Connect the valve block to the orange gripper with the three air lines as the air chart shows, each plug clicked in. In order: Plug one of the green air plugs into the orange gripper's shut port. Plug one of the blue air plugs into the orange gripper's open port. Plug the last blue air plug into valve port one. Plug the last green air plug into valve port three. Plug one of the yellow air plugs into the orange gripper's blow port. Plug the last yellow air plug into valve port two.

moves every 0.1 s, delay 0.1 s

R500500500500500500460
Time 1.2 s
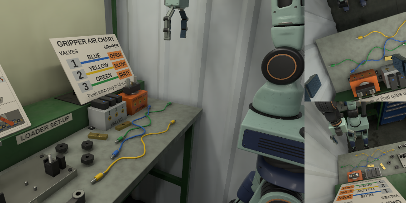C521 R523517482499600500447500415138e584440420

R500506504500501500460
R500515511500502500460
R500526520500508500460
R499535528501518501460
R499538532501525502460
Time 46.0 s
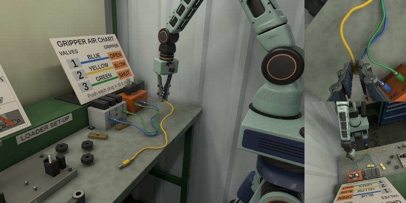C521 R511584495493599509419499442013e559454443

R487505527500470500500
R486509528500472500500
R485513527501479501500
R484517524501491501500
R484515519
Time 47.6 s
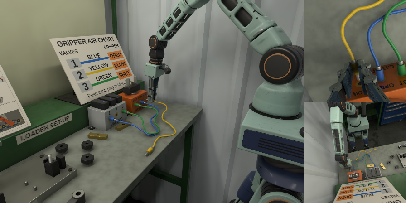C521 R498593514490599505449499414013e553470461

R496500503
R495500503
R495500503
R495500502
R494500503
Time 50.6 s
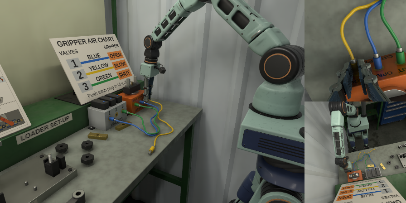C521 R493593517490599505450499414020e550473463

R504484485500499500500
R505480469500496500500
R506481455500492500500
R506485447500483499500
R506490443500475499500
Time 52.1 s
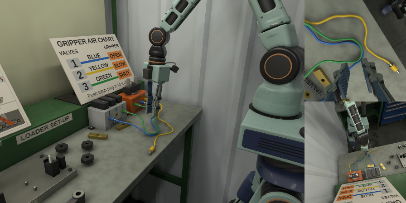C521 R499583443491599493571501429028e564450438

R502507448499472499500
R502508450499475499500
R502510458499482500500
R502511465499488500500
R501511477499494500500
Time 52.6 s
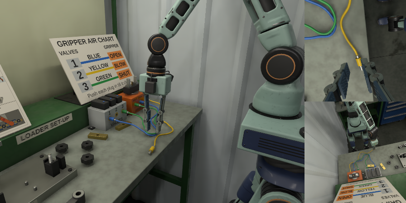C521 R500588419496599490593501463028e558451434

R501511486
R500507494
hold
hold
hold
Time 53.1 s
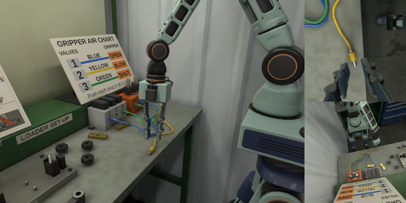C521 R500591415496599489594500465028e555453434

R500509504500501501500
R500518508
R500522506
R499522502
R499518500501501500500
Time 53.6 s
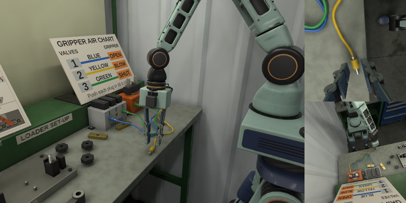C521 R500601417495599489593501464028e549457436

R499513500
R500506499
hold
R500500500
hold
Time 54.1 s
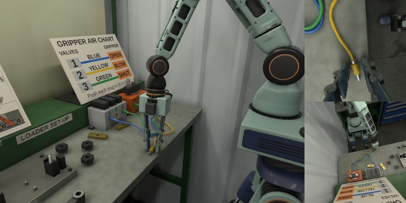C521 R500604417495599490593501463028e546459436

R500500500500500500472
hold
hold
hold
hold
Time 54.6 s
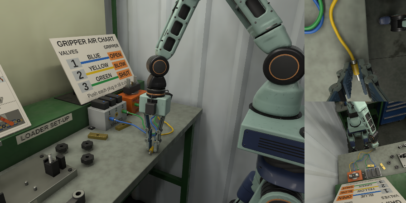C521 R500604417495599490593501463014e546459435

hold
R499498500
R499488503500501501500
R498476506500504501500
R496469512500514500500
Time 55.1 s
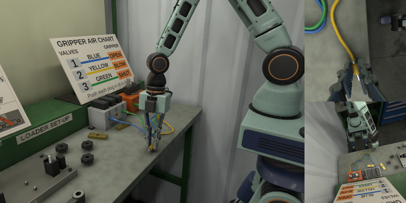C521 R499598418494599490592502461014e551456435

R492468517499525499500
R490473520499530499500
R489478522500532500500
R488484522500533500500
R487487522500533500500
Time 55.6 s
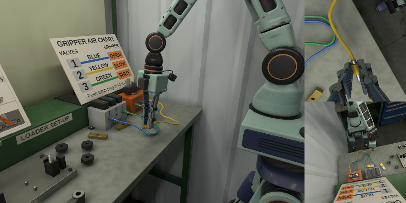C521 R494584429490599494558501418014e559450431

R485490524500533500500
R485492524500532500500
R485495524500532500500
R485498525500533500500
R484501526500533500500
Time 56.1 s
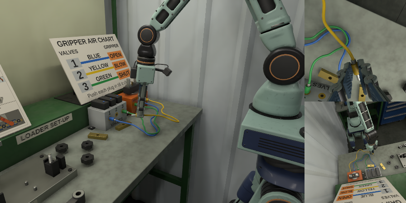C521 R486581442488599500499499400014e556451429

R481505527500533500500
R479510528500531500500
R478516529501527500500
R479520526501516501500
R481522520
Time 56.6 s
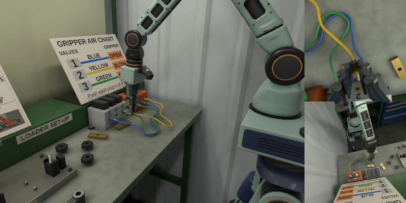C521 R475587457490599505450499413014e543460432

R484518515
R487511510
R492504504
R497501501
hold
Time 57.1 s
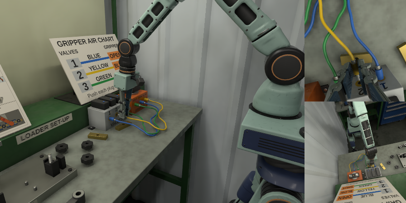C521 R469593462489599505450499413014e538465435

hold
R500500500500501500500
R499500501500501499500
R497500502
R496500503
R495500503
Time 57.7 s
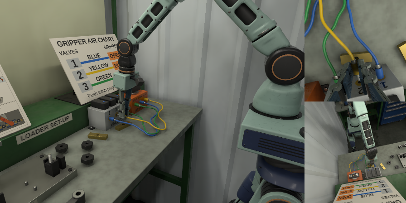C521 R468593463490599505449499414014e537466435

R495500503
R495500503
R495500503
R495500503
R494500503
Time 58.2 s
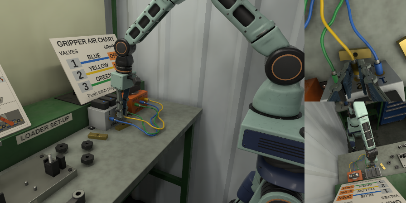C521 R466593464490599505449499414014e536468436

R493500504
R493500504
R493500504
R492500505
R490500506
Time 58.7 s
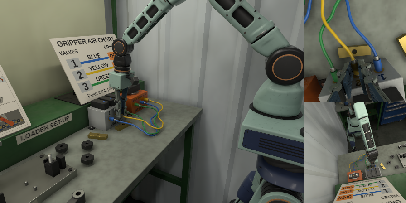C521 R464593465491600504449499414014e534470437

R489500507
R490500506
R488500507
R486500508
R498502501500500500500
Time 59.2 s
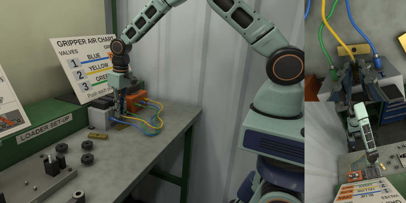C521 R463593466493600504449499414014e533472437

R499501501501500502500
hold
hold
hold
hold
R500499501501501502500
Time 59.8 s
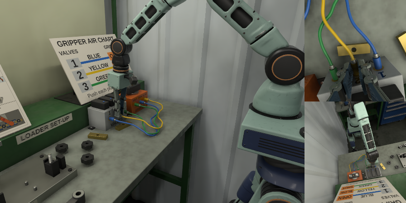C521 R463593466492600504449499414014e534470437

R502499500
R503499500
hold
hold
R501500500500500500514
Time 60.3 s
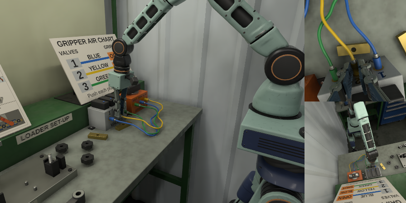C521 R464593466490599505449499414014e535469437

R500498500
R503489498
R507477495500500500540
R515465490500500500540
R523457486500500499540
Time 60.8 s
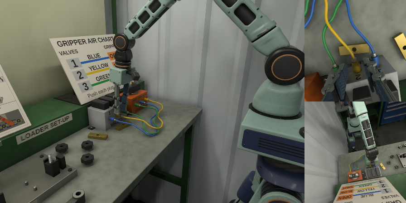C521 R467584464489599505449499414045e540463434

R528456484500500499535
R530460483
R528467484
R524474486
R518482490
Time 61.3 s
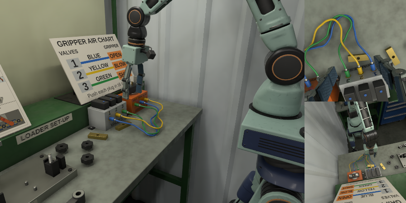C521 R482564455489599505449499414080e559448425

R512488493
R506495496
R502499499
hold
R500500501
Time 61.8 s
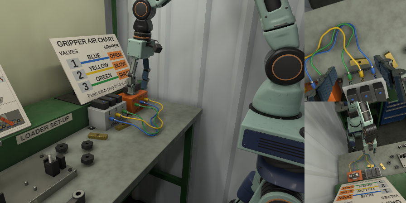C521 R485561453490599505449499414080e563446423

hold
hold
hold
hold
hold
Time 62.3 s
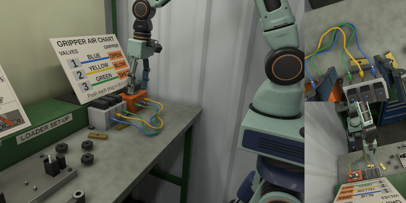C521 R485561453490599505449499414080e562447423

hold
hold
